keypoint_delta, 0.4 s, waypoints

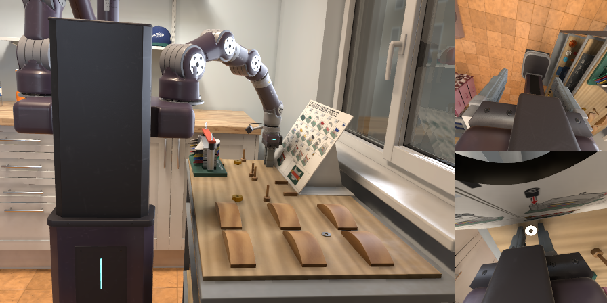R 191 430 1614, 0 100 0, 13 0 -99, 28. L -487 165 1489, 0 100 0, 99 0 14, 94. Base. Camera 455, 1 24 97, 100 -6 0

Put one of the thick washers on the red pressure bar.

R500491500503499471496499527 L500500500500500500500500500 B500500500
